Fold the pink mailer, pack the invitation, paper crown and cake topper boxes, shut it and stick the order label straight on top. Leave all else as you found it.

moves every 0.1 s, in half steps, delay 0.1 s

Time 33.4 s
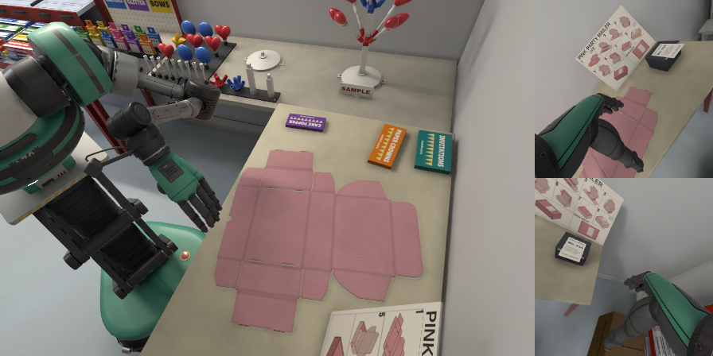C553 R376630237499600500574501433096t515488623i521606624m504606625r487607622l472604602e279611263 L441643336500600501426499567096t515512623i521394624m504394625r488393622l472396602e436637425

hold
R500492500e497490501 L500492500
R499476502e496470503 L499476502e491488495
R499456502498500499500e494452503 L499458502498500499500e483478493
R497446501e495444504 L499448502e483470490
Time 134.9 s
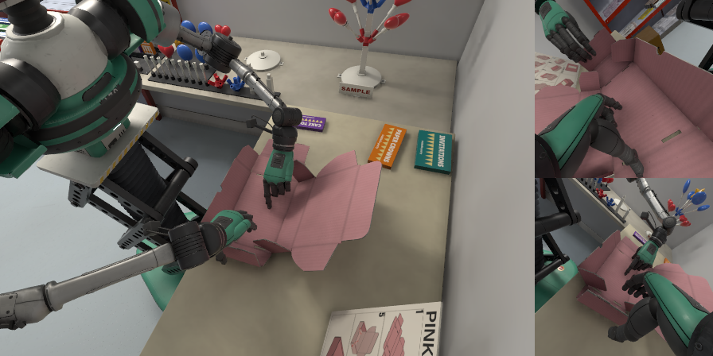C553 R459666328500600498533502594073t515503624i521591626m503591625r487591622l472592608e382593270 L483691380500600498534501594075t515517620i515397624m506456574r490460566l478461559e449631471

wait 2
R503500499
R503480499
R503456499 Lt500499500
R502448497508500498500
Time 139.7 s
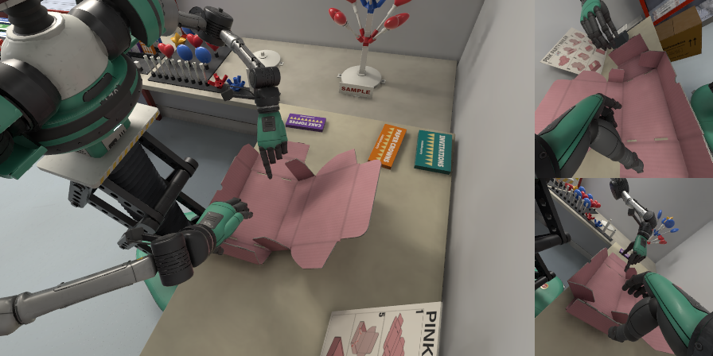C553 R460654331506599515533483593073t515503624i521591626m503591625r487591622l472592608e377593269 L481668394499600500489500599072t515513623i515395624m506456574r490460566l478461559e443619492

R512510560490500501500 L505480516492466514500
R512510560490500501500 L509486512489466515500
R513510558490500501500e549496514 L513492510489466515500
R512510560490500501500e551492515 L511494509491466516500
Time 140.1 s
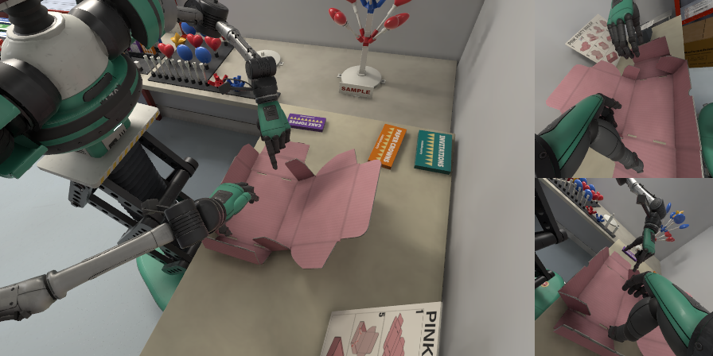C553 R462656343505600508533491594073t515503624i521591626m503591625r487591622l472592608e386593271 L482665396491599492466505594072t515513623i515394624m506456574r490460566l478461559e440615497

R512508560490500501500 L511496509491466516500e492484514
R512510560492502502500 L511496509491466516500
R513508558492502502500 L514494508489466515500
R511510554492500502500 L511496509489466515500
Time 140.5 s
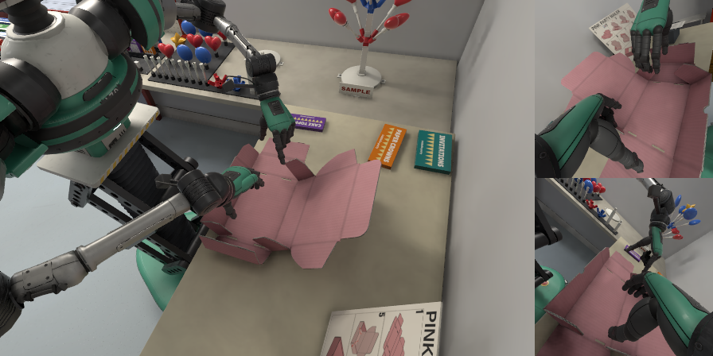C553 R465658355503600502534497594073t515503624i521591626m503591625r487591622l472592608e397592276 L484663397483597482444505583072t515513623i515394624m506456574r490460566l478461559e438612500

R507504536494500499500 L511496509491466516500
L511496509491466516500
L511494509489466515500
R498506499 L509496508492468514500
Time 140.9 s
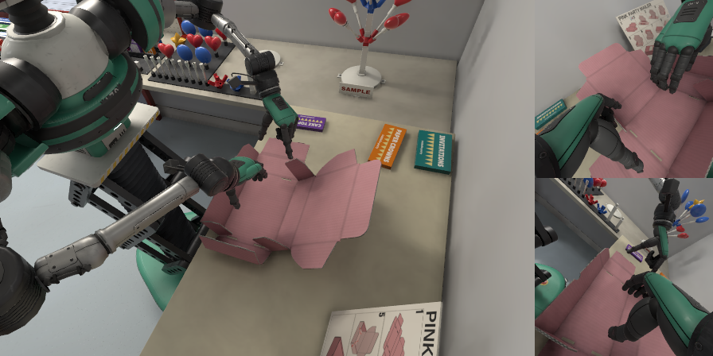C553 R466659359504600499534500594073t515503624i521591626m503591625r487591622l472592608e401592278 L486662399478593471425504566072t515513623i515394624m506456574r490460566l478461559e435611502

R500536500 L509496508492468514500
R500572500 L509496508491466516500
R500592500 L511496509489466515500
R501594498 L511496509489466515500
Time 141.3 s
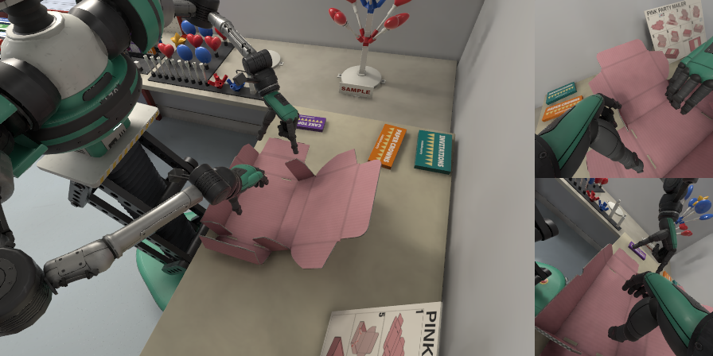C553 R466670359503600499533500594073t515503624i521591626m503591625r487591622l472592608e402597279 L488661400477589460412499547072t515513623i515394624m506456574r490460566l478461559e433611503

R500592500 L509496508491466516500
R500586500500500500500 L508496509491466516500
R500556500 L508496509491466516500
R501522498 L509496508492468514500
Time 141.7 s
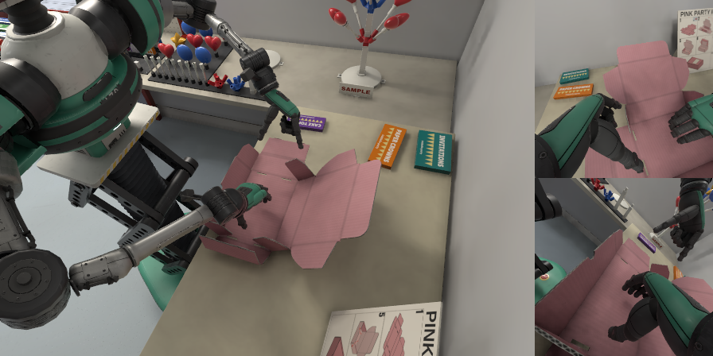C553 R466687359503600499533500594073t515503624i521591626m503591625r487591622l472592608e403605283 L490660401479583449404491525072t515513623i515394624m506456574r490460566l478461559e430613504

L506496506495480509500
hold
L500500500
hold
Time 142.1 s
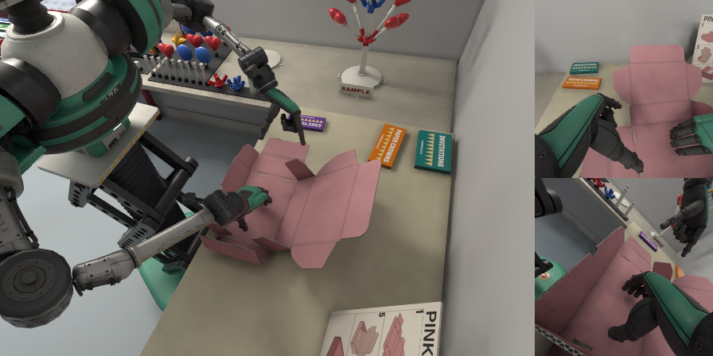C553 R466687359503600499533500594073t515503624i521591626m503591625r487591622l472592608e403605283 L491660402481581445402488516072t515513623i515394624m506456574r490460566l478461559e428614503

hold
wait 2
R497498501
hold
hold
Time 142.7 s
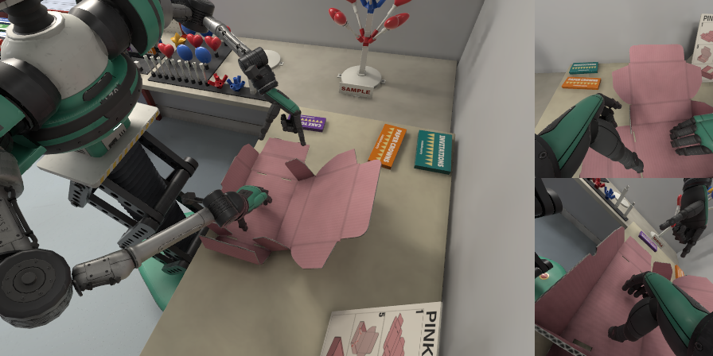C553 R466687359503600499533500594073t515503624i521591626m503591625r487591622l472592608e403605283 L491660402481581445402488516072t515513623i515394624m506456574r490460566l478461559e429614503

hold
Li500498499m500500501
Lt500506498i502492497m499496513r500500506l501501501
Lt500514492i503485492m498473535r498491529l501501515
Lt502520487i505480487m498435538r495455548l497479541
Lt500517487i504483487m499422520r496424537l490439540
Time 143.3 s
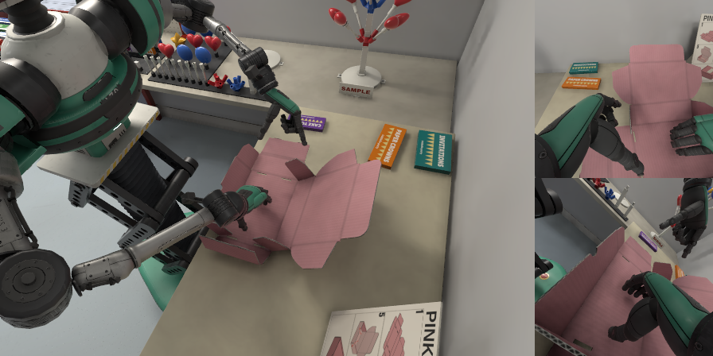C553 R466687359503600499533500594073t515503624i521591626m503591625r487591622l472592608e403605283 L491660402481581445402488516093t515523618i517385620m505444600r490458585l480463569e429614503

Lt499510491i503489490m500443501r498426512l489416507
Li501494493r502455493l491436485
Lt497502498i501498497m500490495r502482493l498470480
Lt500501499r502489494l501492492
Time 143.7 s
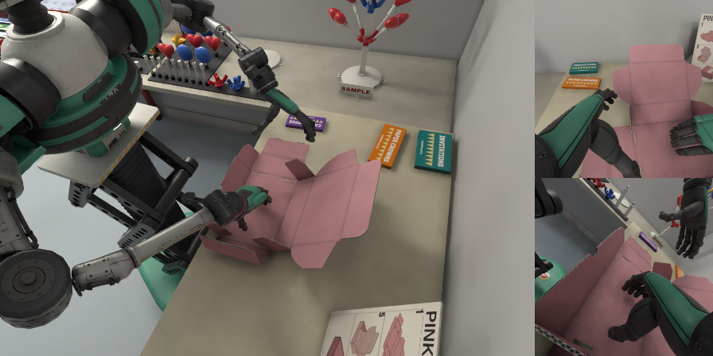C553 R466687359503600499533500594073t515503624i521591626m503591625r487591622l472592608e403605283 L491660402481581445402488517096t514536607i521371608m504375611r486378610l467380589e429614503

R498506503 L499504486l502497496
R498516508 L497512460499500497500t502500499
R499526511e510506510 L498518439498500495500
R500526504 L497522432
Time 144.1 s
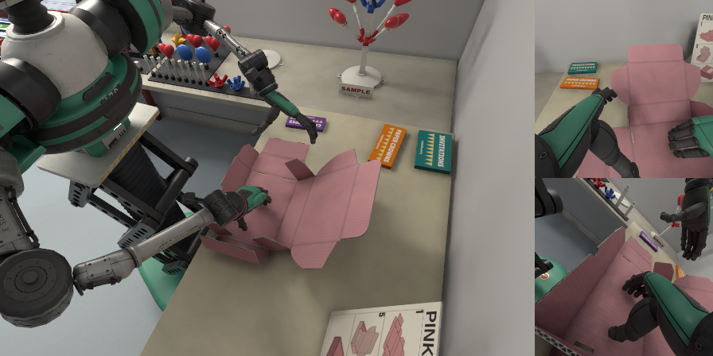C553 R465689360503600499533500594073t515503624i521591626m503591625r487591622l472592608e404606284 L491662397482581445402489517096t515536606i521371607m504370608r488370605l469376584e429622498

R498522499 L495528440500500496500
Ri500501500 L495538456498500495500
Rt500503500 L492540477
Rt501504500 L487536495501500503500
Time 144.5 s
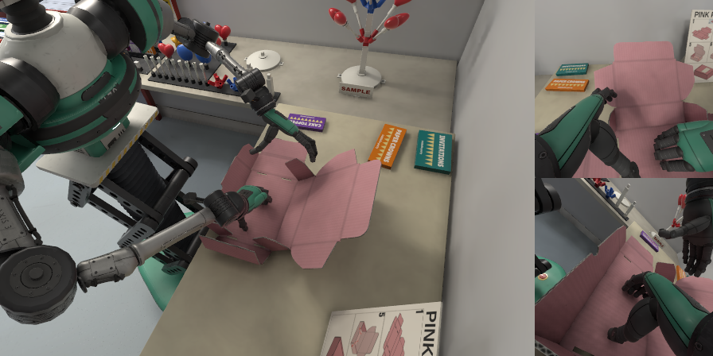C553 R466689361504600499533500594075t515501624i521590625m503591625r487591622l472592608e404606285 L490668386484582445402493517096t515536606i521371607m504370608r488369605l469376584e428631490

Ri500502500 L484524505502500505500
Rt500505501m501500500 L483518506502500508500
L482512508
Rt501506501 L480506507
